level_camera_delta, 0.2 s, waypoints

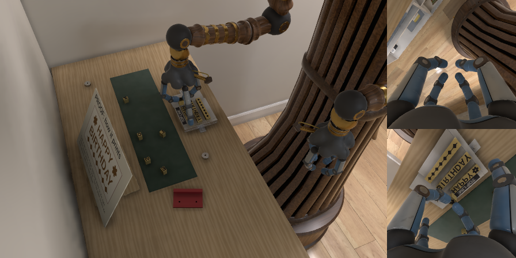R -44 965 917, 0 100 -1, -95 -1 -33, 11, tips 0 -15 163, 116 0 177, 0 16 163, -116 0 177. L 421 970 636, 0 100 0, -42 0 91, 34, tips 0 27 179, 27 0 179, 0 -27 178, -27 0 179. Base. Camera 1844, 0 78 63, 100 0 0

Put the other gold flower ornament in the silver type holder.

R502514508501495500489t500511491i500500500m500484487r500500500 L500500500500500500501t500500500i500500500m500499500r500500499 B500500500
